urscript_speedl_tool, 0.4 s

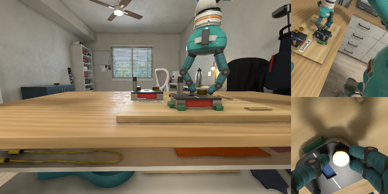R 154 26 312, 0 100 2, 88 0 -47, 27, tips 0 -23 146, 12 22 146, -12 22 147. L -222 -235 165, 88 46 12, 27 -27 -93, 126, tips 0 75 145, 12 -74 147, -12 -74 147. Base. Camera 88, 0 17 99, 100 0 0

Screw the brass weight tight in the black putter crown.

speedl(in_tool([-0.002, 0.003, 0.000, 0.00, 0.01, -2.09]), a=5) # right
rq_move(200) # right
set_thumb([0.000, 0.000, 0.000]) # right
set_index([0.000, 0.000, 0.000]) # right
set_middle([0.000, 0.000, 0.000]) # right
speedl(in_tool([0.000, 0.000, 0.000, 0.00, 0.00, 0.00]), a=5) # left
rq_move(0) # left
set_thumb([0.000, 0.000, 0.000]) # left
set_index([0.000, 0.000, 0.000]) # left
set_middle([0.000, 0.000, 0.000]) # left
set_base([0.000, 0.000, 0.000])
